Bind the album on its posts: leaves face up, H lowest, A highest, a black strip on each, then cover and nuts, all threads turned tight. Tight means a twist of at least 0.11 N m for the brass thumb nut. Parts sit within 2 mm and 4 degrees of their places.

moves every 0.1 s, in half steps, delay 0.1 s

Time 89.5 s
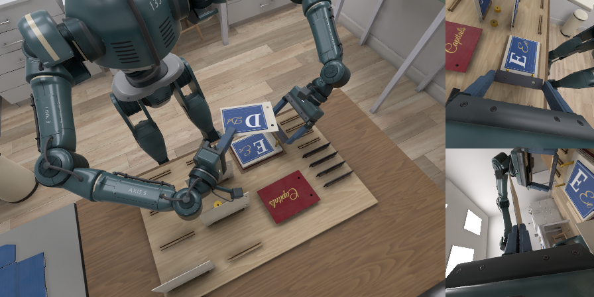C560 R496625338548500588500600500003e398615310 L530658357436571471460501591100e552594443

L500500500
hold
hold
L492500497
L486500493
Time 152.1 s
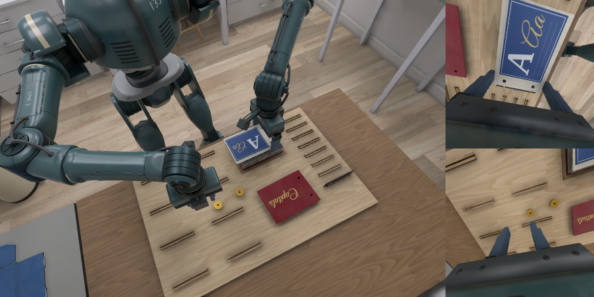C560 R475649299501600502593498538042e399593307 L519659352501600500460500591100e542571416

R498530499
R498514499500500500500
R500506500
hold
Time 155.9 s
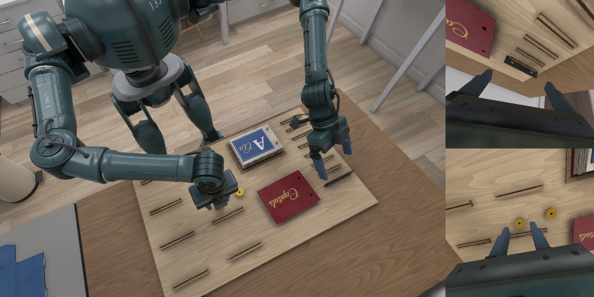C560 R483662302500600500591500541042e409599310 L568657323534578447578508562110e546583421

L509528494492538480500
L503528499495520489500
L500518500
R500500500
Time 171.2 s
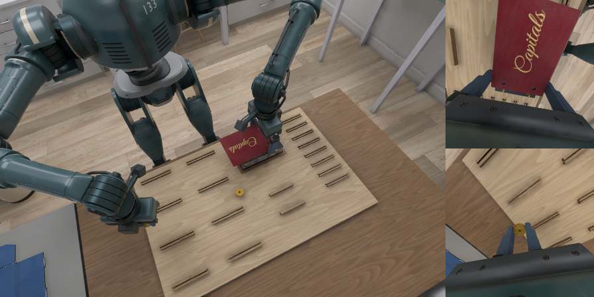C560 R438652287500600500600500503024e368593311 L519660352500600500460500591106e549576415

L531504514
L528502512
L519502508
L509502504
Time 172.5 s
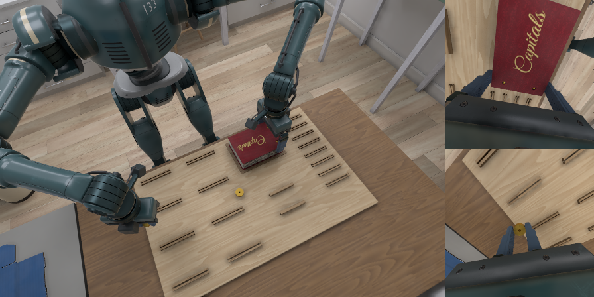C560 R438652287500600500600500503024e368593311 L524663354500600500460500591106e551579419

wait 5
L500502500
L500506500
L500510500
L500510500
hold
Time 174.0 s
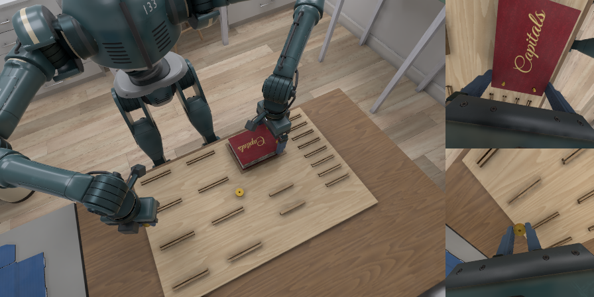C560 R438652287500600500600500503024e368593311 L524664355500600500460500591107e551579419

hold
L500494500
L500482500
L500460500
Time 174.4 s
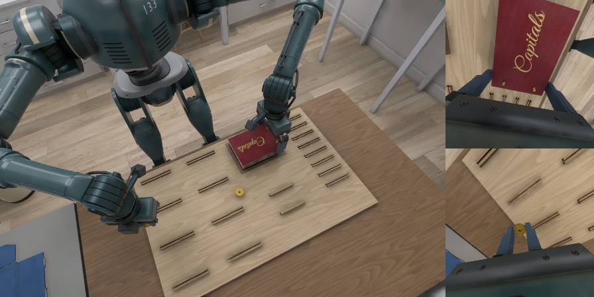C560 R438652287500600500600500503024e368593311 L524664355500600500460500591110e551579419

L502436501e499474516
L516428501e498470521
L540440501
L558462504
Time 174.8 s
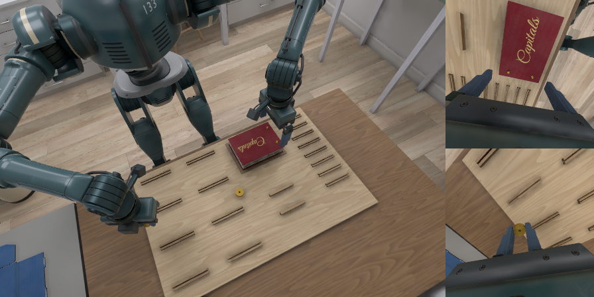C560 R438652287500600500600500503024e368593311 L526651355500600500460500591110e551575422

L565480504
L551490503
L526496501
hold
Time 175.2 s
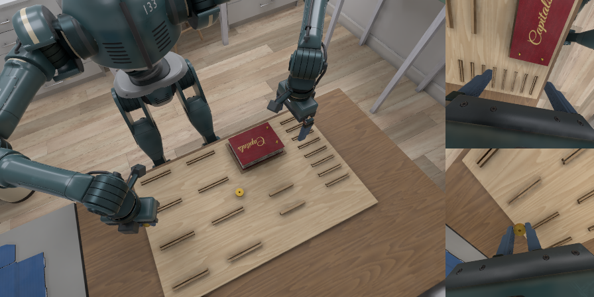C560 R438652287500600500600500503024e368593311 L538647355500600500460500591110e552575428

L500500500
hold
hold
B500500504
B500500514
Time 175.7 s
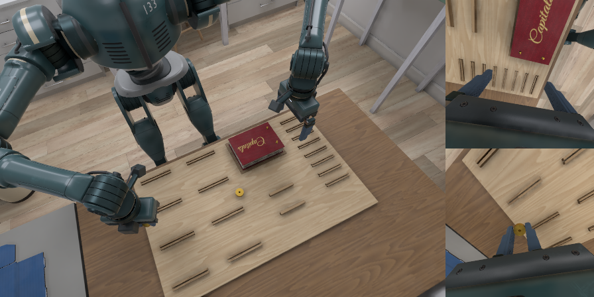C560 R438652287500600500600500503024e368593311 L538647355500600500460500591110e552575428

B500500528
B501500543
B501500556
B501501566
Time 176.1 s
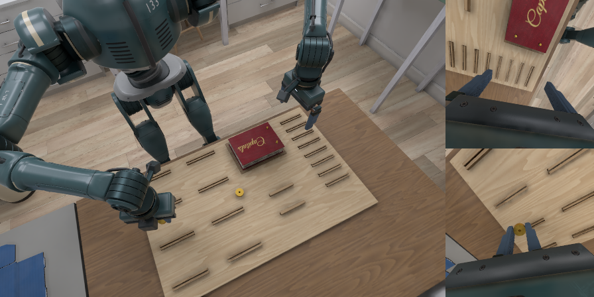C560 R451652289500600500599500512024e376593308 L544647366500600500451500587110e551575437

B500501573
B501501576
B501500575
B501500571
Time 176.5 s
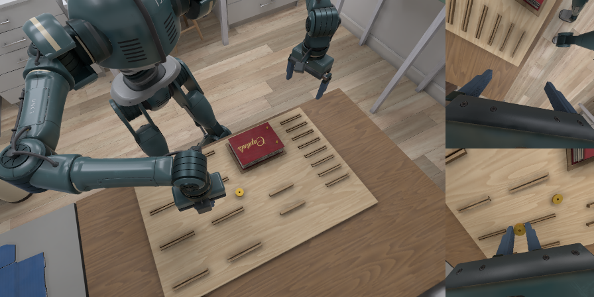C560 R480652299500600500594500533024e401593301 L554647394500600500434500575110e546575464

B500500564
B500500554
L500500500 B500500541
B501500526
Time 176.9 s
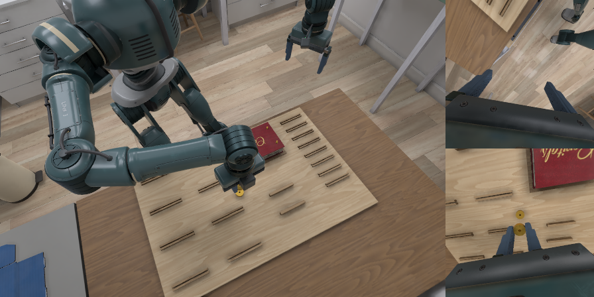C560 R501652311500600499587500549024e425593299 L558647418500600500422500562110e537575486

B501500511
hold
hold
hold
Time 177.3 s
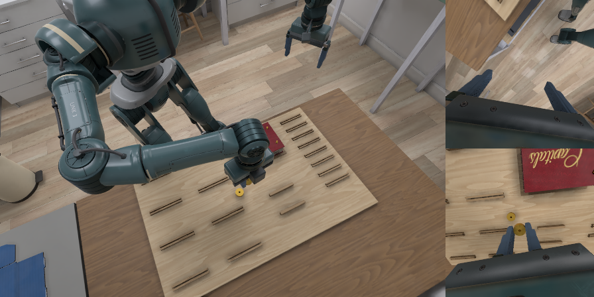C560 R505652313500600500586500552024e431593300 L558647422500600500420500560110e534575492

hold
R504500508500494500500
R510500521500486500500
R524500550500466500500
R536500578500446500500
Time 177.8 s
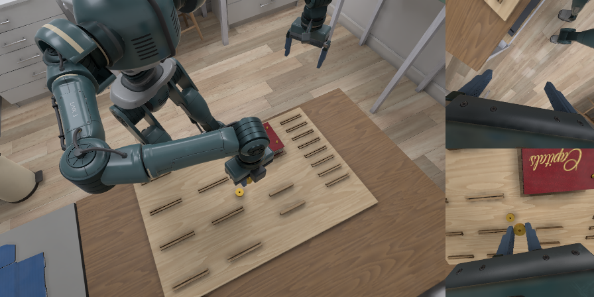C560 R506652316500600500582500557024e434593301 L558647421500600500420500560110e534575491

R546500599500432500500
R551500610500426500500
R553498614500424500500
R554500612500424500500
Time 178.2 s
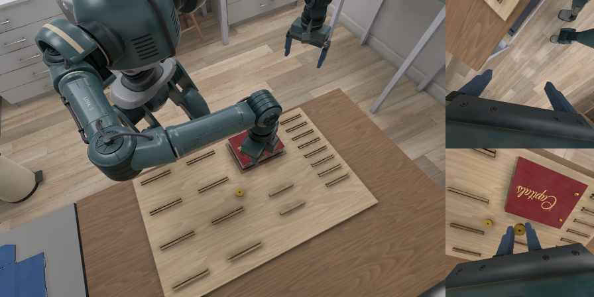C560 R516652337500600499545500589024e448594310 L558647422500600500420500560110e534575491

R550502607502426501500
R546508599502432501500
R532514573501450498500
R521520544501470498500
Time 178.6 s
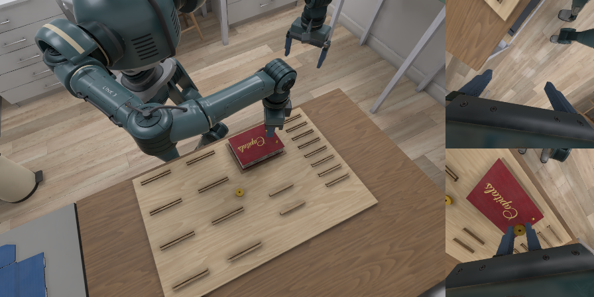C560 R526653359500600500496500600024e461595324 L558647422500600500420500560110e534575491

R509516518500486500500
R504508505
R500502500
hold
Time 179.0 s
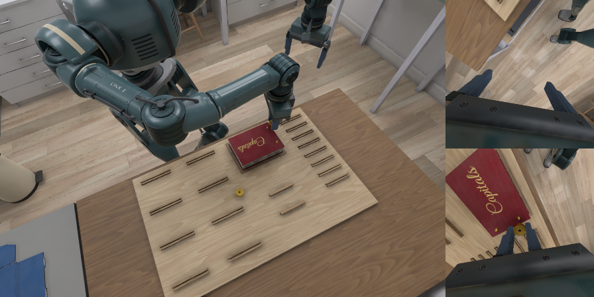C560 R528656363500600500486500599024e463596326 L558647422500600500420500560110e534575491

hold
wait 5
R494502498
R485504497
R481508499
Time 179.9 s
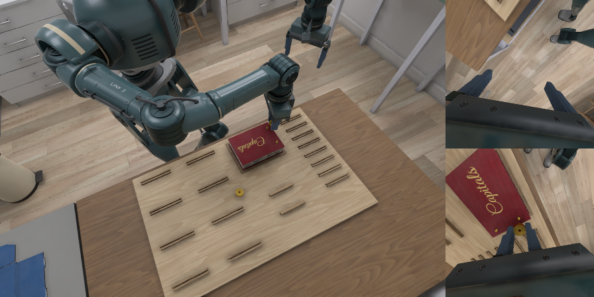C560 R527656362500600500486500599024e462596325 L558647422500600500420500560110e534575491

R483508500
R488506499
R496504499
R499508502
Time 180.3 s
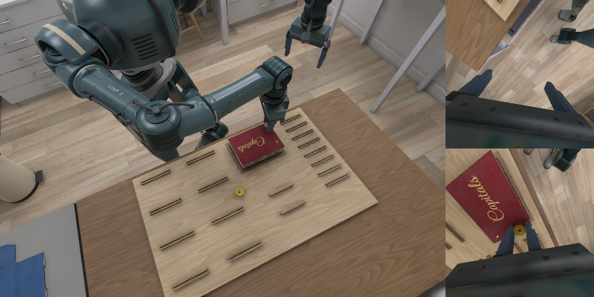C560 R524657362500600500486500599024e460597323 L558647422500600500420500560110e534575491

R500510500
R500510500
R500508500500504500490
R500506500500526500500
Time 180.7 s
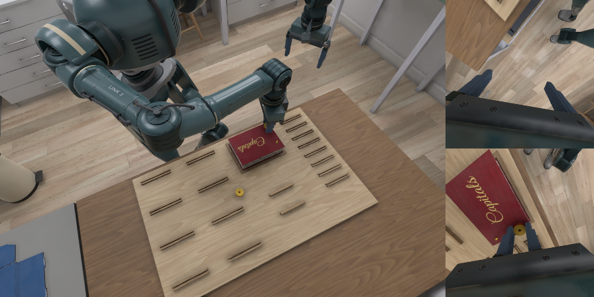C560 R524659362500600500486500599023e460598323 L558647422500600500420500560110e534575491

R500506500500552500500
R500506500500582500500
R500506500498606499500
R500506500498616499500
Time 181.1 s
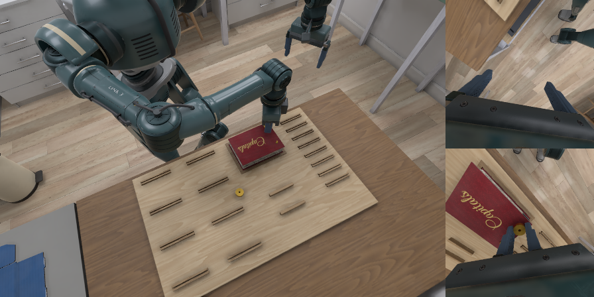C560 R524659362500600500520500598023e460598323 L558647422500600500420500560110e534575491

R500506500498618499500
R500506500500618500500
R500506500500618500500
R502506501498618499500
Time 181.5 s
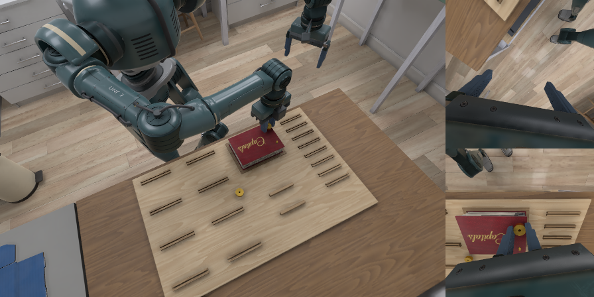C560 R524659362500600500586500552023e460599323 L558647422500600500420500560110e534575491

R502506501498620499500
R502506501499620497500
R502506501499618497500
R502506501499618497500
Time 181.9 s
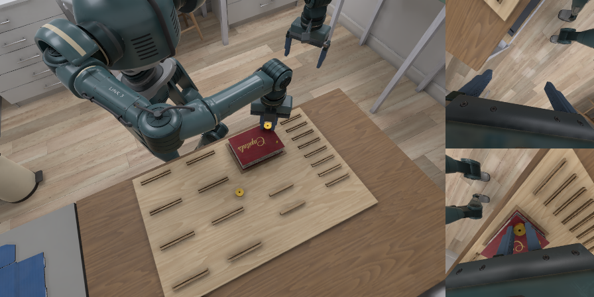C560 R523659362500600500596500470023e460599323 L558647422500600500420500560110e534575491

R502506501498618499500
R502506501498618499500
R502506501498618499500
R503506499498618499500
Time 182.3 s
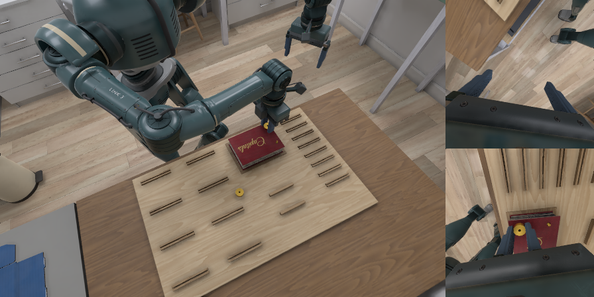C560 R523659362499600500542500409023e460600323 L558647422500600500420500560110e534575491

R503506499498620499500e498498499
R503506499497620498500
R503506499497618498500
R503506499498618499500
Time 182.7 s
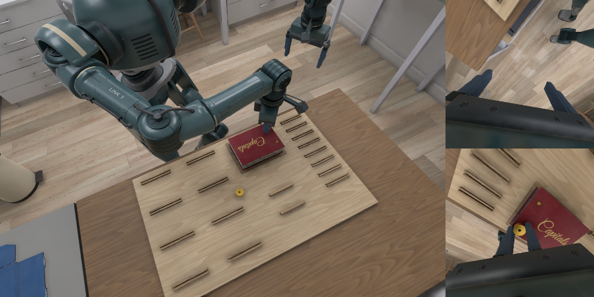C560 R523659362500600500461500408023e460600323 L558647422500600500420500560110e534575491

R503506499498618499500
R503506499498620499500
R503506499498618499500
R501506498498618499500
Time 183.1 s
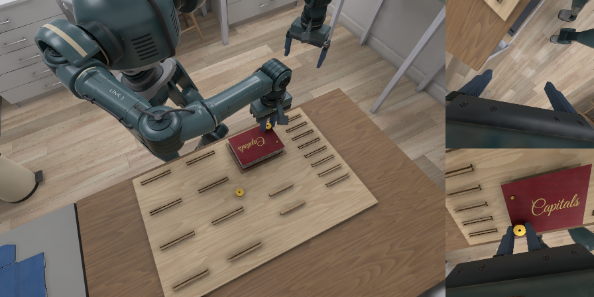C560 R523659362500600500406500467023e460601323 L558647422500600500420500560110e534575491

R501506498498616499500
R501506498498598499500
R501506498500574500500
R500506500500542500500
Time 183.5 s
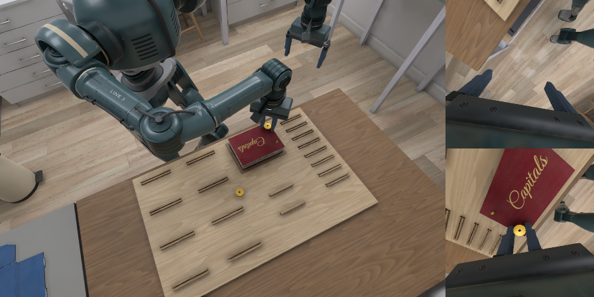C560 R524659362500600500410500543023e460602323 L558647422500600500420500560110e534575491

R500504500500518500500
hold
hold
R500506500500474500510
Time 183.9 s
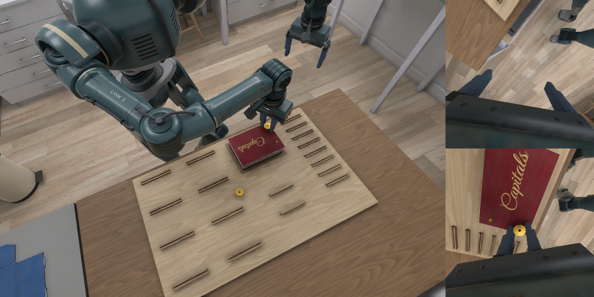C560 R524659362500600500420500559023e460603323 L558647422500600500420500560110e534575491

R500504500500442500508
R500502500502410501500
R501498498502390501500
R500500500502380501500
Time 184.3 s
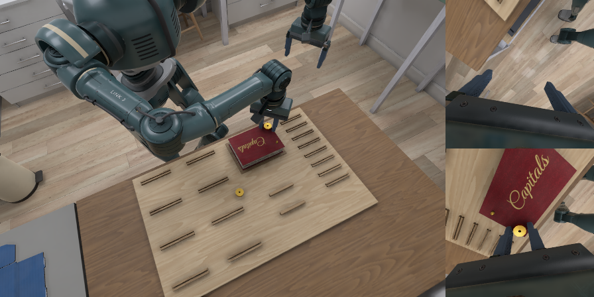C560 R523660362500600500404500527031e460603323 L558647422500600500420500560110e534575491

R500500500500378500500
R500500500500378500500
R500498500502378501500
R500498500502376501500
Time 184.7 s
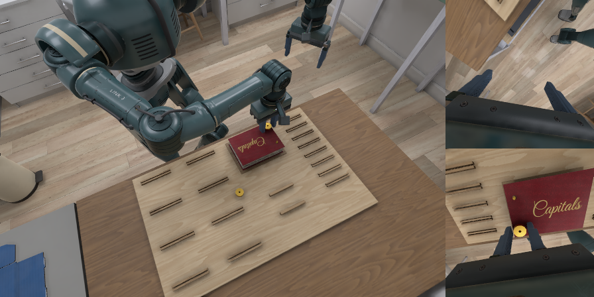C560 R524660362500600500417500444031e460601323 L558647422500600500420500560110e534575491

R500500500502376501500
R500500500502378501500
R500500500502378501500
R500500500500378500500
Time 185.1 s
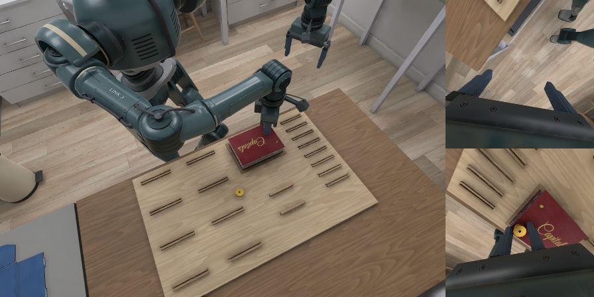C560 R523659362500600500490500400031e460600323 L558647422500600500420500560110e534575491

R500500500500378500500
R501500498502378501500
R501500498502376501500
R500500500502376501500
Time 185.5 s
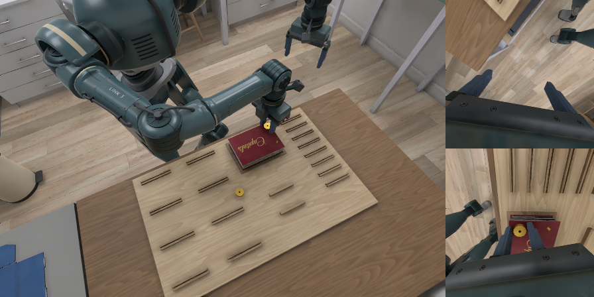C560 R524659362500600500578500437031e460599323 L558647422500600500420500560110e534575491

R499498502502378501500
R500498500499378502500
R500498500500376500500
R500500500502376501500
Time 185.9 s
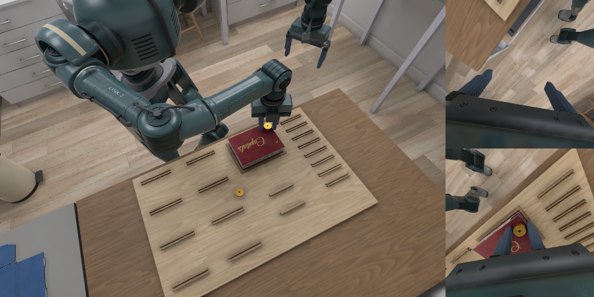C560 R524659362500600500598500520031e460598323 L558647422500600500420500560110e534575491

R500500500502378501500
R500500500501378503500
R500500500501376503500
R500500500502376501500
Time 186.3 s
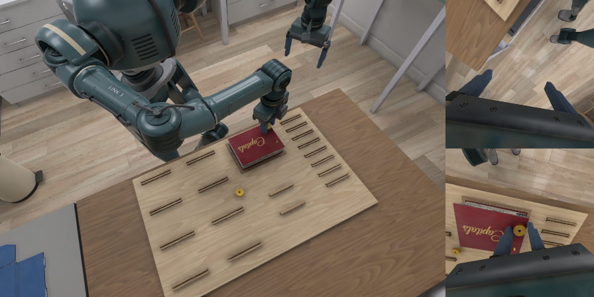C560 R524659362500600500547500588031e460598323 L558647422500600500420500560110e534575491

R500500500502382501500
R500500500500400500500
R500500500500428500484
R500500500500482500500
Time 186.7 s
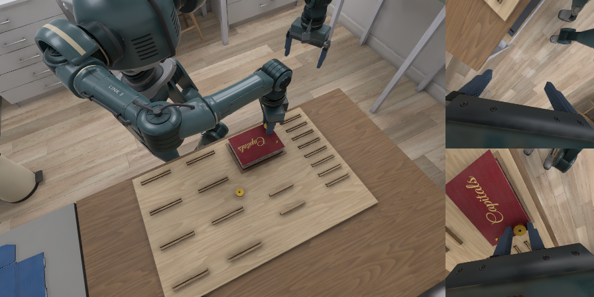C560 R524659362500600500472500596031e460597323 L558647422500600500420500560110e534575491

R500500500500538500500
R500500500498584499500
R500500500498610499500
R500500500498622499491
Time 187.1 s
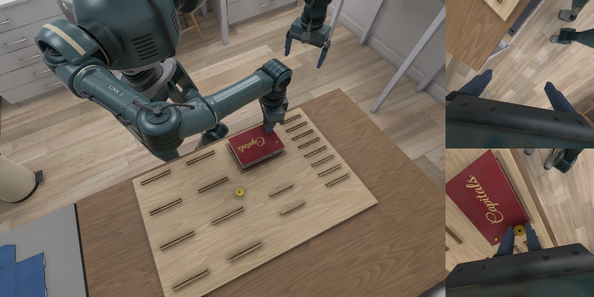C560 R523659362500600500495500600023e460597323 L558647422500600500420500560110e534575491

R500500500498624499500
R500500500498624499500
R500500500498622499500
R500500500498622499500
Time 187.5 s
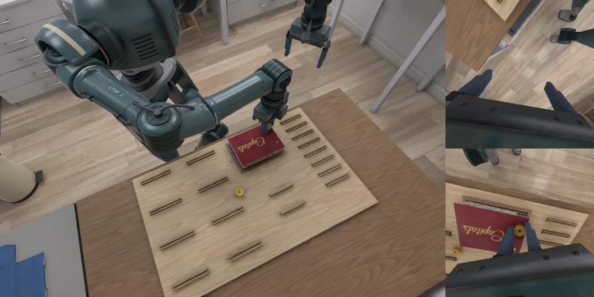C560 R523659362500600500573500568023e460598323 L558647422500600500420500560110e534575491

R502500501498622499500
R502500501498624499500
R502500501498624499500
R502500501499624497500
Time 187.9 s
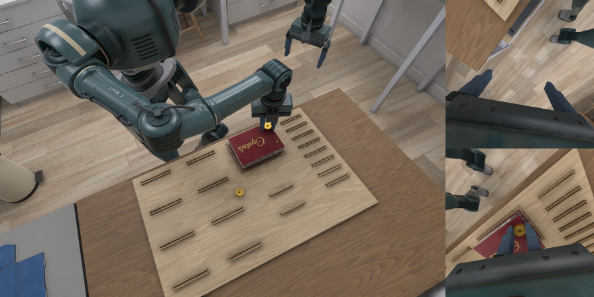C560 R523659362499600500599501487023e460599323 L558647422500600500420500560110e534575491

R502500501498622496500
R502500501497622498500
R502500501498622499500
R502500501498624499500
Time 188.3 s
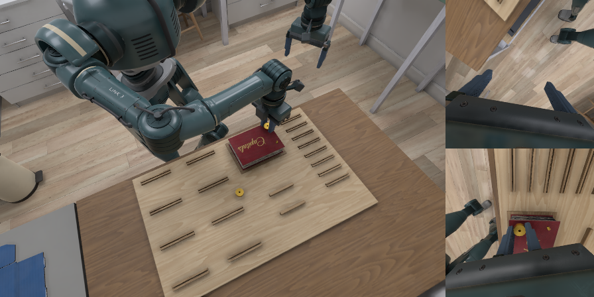C560 R523659362499600500544500410023e460600323 L558647422500600500420500560110e534575491

R502500501498624499500
R502500501497622498500
R502500501497622498500
R502500501497624498500
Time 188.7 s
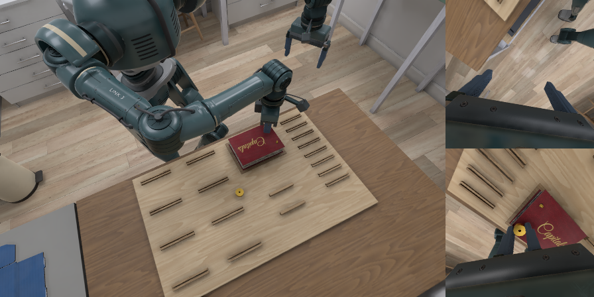C560 R523659362500600500459500409023e460601323 L558647422500600500420500560110e534575491

R502500501498624499500
R502500501498622499500
R502500501498622499500
R502500501498622499500
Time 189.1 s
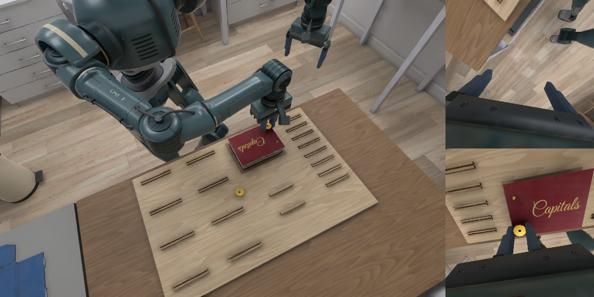C560 R523659362500600500407500463023e460602323 L558647422500600500420500560110e534575491

R502500501498620499500
R502500501498602499500
R502500501498578499500
R502500501498544499500
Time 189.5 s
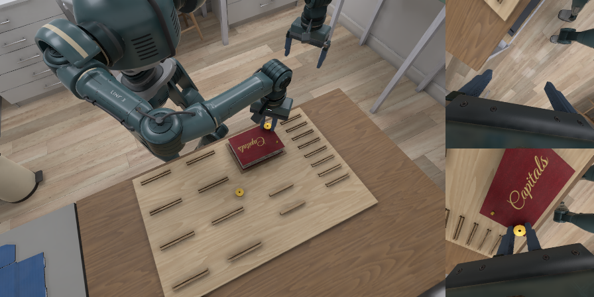C560 R523659362500600500410500543023e460603323 L558647422500600500420500560110e534575491

hold
hold
hold
R502500501501472498510
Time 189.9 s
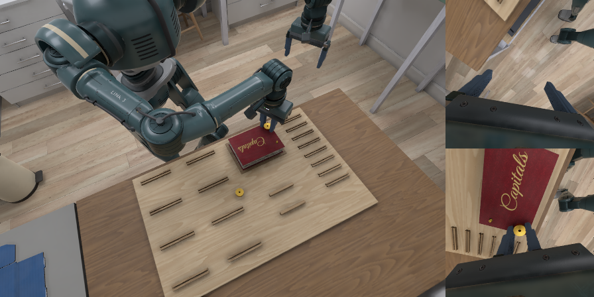C560 R523659362499600500420500560023e460603323 L558647422500600500420500560110e534575491

R500500500501442498508
R500500500500410500500
R501500498500390500500
R500500500502380501500
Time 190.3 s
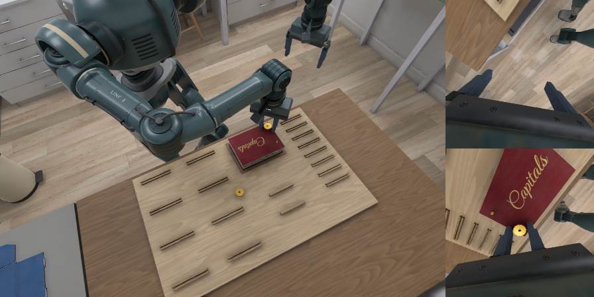C560 R524659362500600500402500517031e460602323 L558647422500600500420500560110e534575492

R500500500502376501500
R500500500502376501500
R500500500500378500500
R500500500500378500500
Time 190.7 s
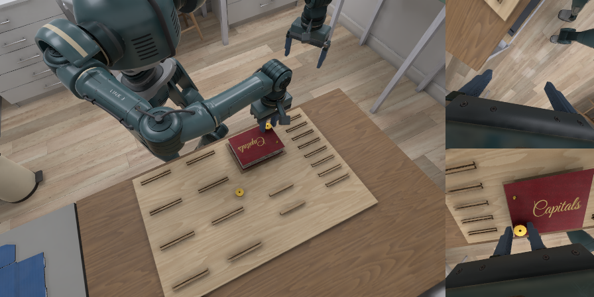C560 R524659362500600500417500444031e460601323 L558647422500600500420500560110e534575491

R500500500501376503500
R500500500501376503500
R500500500502378501500
R500500500502378501500
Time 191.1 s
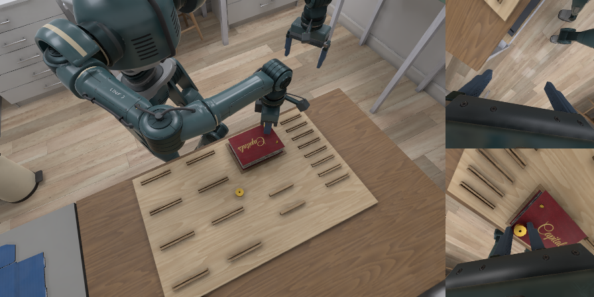C560 R524659362500600500501500400031e460600323 L558647422500600500420500560110e534575491

R501500498502376501500
R500500500502376501500
R500500500502378501500
R500500500502378501500
